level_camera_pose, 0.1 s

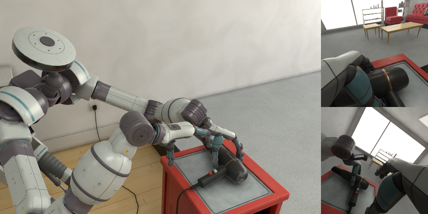R 112 626 810, 36 91 18, 85 -40 34, 119, tips 21 -14 152, 30 130 154, 6 130 155. L 301 788 966, 17 90 -40, -92 0 -39, 101, tips 22 3 153, 30 -119 155, 6 -119 154. Camera 1712, 1 49 87, 100 -3 0
R528657453536591518585460534119t500500500i500500500m500500500 L575697492517590460408500461101t500500500i500500500m500500500

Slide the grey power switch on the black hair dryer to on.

R529659452535593515585462537119 L575699491517590460408500461093t500495500i500504500m500505500
